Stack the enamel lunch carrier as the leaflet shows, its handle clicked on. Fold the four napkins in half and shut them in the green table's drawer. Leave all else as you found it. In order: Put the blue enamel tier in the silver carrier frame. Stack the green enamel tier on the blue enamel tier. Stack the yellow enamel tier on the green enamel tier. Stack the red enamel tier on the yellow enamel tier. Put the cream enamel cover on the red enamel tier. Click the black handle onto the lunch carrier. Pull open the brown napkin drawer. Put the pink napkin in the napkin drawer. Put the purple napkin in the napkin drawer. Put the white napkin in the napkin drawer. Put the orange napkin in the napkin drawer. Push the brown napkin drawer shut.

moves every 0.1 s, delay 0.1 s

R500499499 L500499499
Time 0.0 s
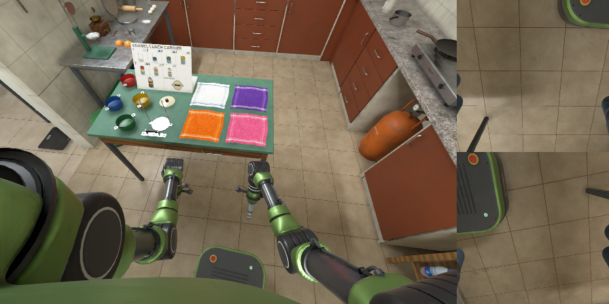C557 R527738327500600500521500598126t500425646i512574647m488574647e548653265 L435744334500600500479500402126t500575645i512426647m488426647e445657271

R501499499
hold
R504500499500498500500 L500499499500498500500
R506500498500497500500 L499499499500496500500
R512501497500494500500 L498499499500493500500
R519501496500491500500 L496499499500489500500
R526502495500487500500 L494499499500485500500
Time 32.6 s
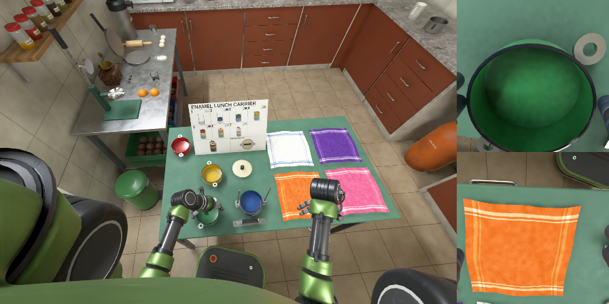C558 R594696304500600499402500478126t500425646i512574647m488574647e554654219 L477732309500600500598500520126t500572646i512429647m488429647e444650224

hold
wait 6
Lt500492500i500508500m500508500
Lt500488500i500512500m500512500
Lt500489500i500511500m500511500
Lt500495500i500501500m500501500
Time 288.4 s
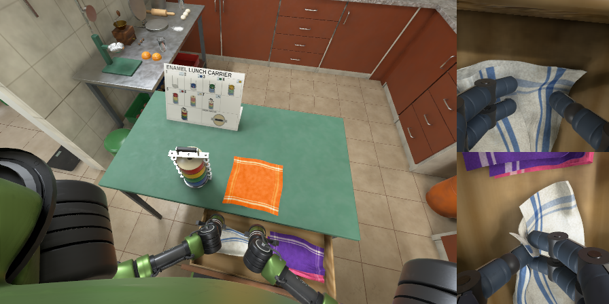C558 R525727276500600500478500403000t500494644i512504646m488502645e584649205 L485738288500600497522503597029t500524646i512477647m488478647e410649237

hold
L499502498t500503500i500498500m500497500
L498502497t500504500i500496500m500496500
L498502495t500506500i500496500m500496500
L498501495t500506500i500496500m500497500
L498501495t500507500i500494500m500496500
L498501495500500500500t500507500i500493500m500496500
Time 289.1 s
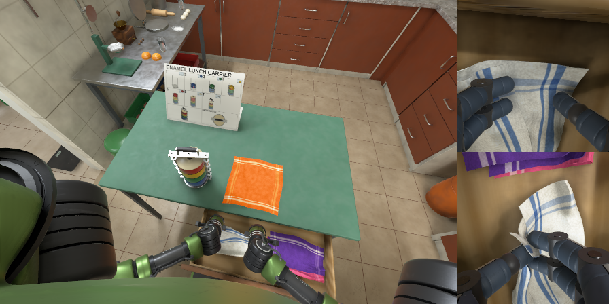C558 R524727276500600500478500403000t500494644i512504646m488502645e584649205 L485738287500600497523503597038t500529645i512474647m488473647e409648238

L498501495t500507500i500493499m500496500
L498501495t500508500i500492499m500495500
L498501495t500507500i500493499
L498501495t500507500i500496500m500495500
L497501495501500501500t500506500i500500501
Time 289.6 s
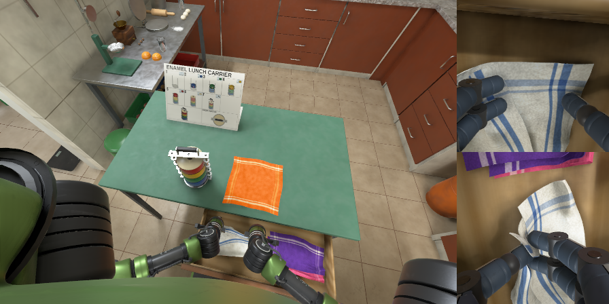C558 R525727276500600500478500403000t500494644i512504646m488502645e584649205 L484738285500600498523502597055t500538645i512463646m488467647e407648240

L497501495t500506500i500499501m500495500
L497501495
L498501495500500500500t500504500i500496500m500493500
L498501495t500499501i500495500m500493500
L498500495t500497500i500495500m500494500
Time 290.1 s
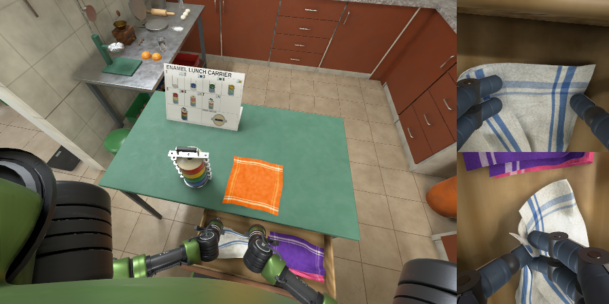C558 R524727276500600500478500403000t500494644i512504646m488502645e584649205 L483738283499600498523502597065t500545645i512463646m488462646e405647241

Lt500497500i500496500
Lt500498500i500497500m500497500
hold
Lm500499500
Lm500501500
Li500500501m500502500
hold
Lm500502500
hold
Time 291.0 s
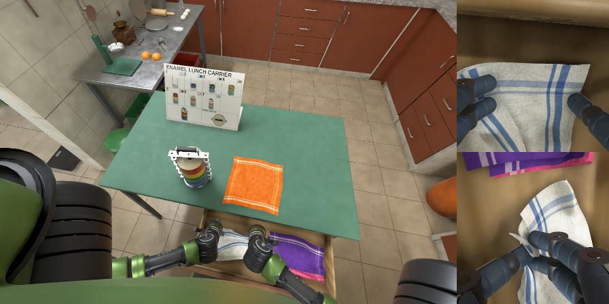C558 R525727276500600500478500403000t500494644i512504646m488502645e584649205 L483738282499600498523502597065t500541645i512459647m488460646e404647242

Li500501500
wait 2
Li500501500
L500499500
L500497500t500494500i500504500m500505500
L500494500t500487498i500510499m500510499
L500493500t500476495i500518497m500518497
L500494501t500474493i500521496m500521496
L500496502t500507502i500497501m500496501
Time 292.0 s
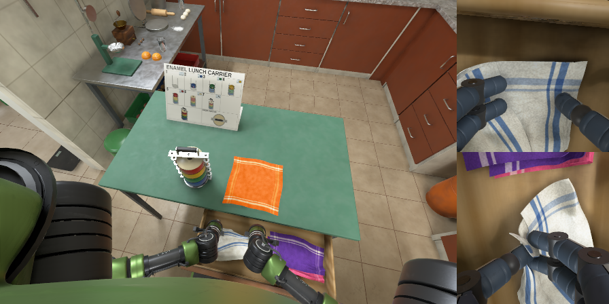C558 R525727276500600500478500403000t500494644i512504646m488502645e584649205 L483736282499600498523502597028t500520641i512475645m488476644e404647242

L500498502t500514504i500492502m500491502
L500499502
L501499502t500504501i500499500m500498501
L501499503i500501500
L501499503t500497500i500504500m500503500
